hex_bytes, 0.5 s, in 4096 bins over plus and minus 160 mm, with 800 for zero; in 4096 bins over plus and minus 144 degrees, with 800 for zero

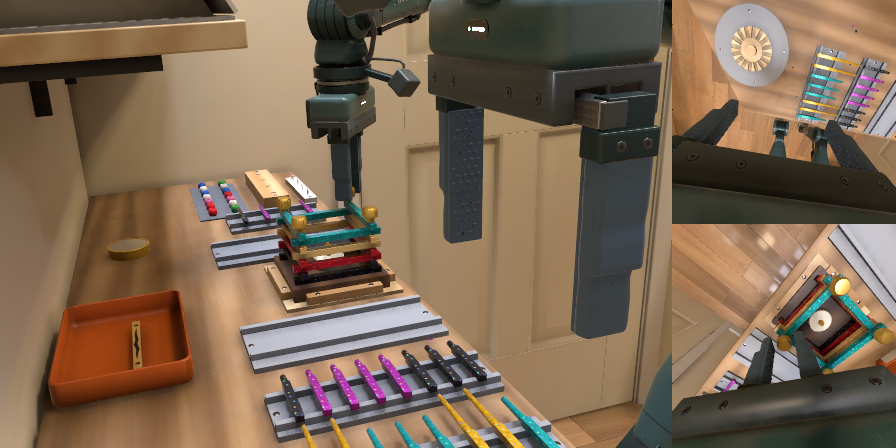R 3 223 807, 0 100 0, -34 0 -94, 27. L 82 121 298, 0 100 0, -28 0 96, 110. Base. Camera 322, -2 32 95, 100 6 0

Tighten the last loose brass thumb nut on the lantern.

80180380A7FF7FF50FE73800800800800800800000800800800
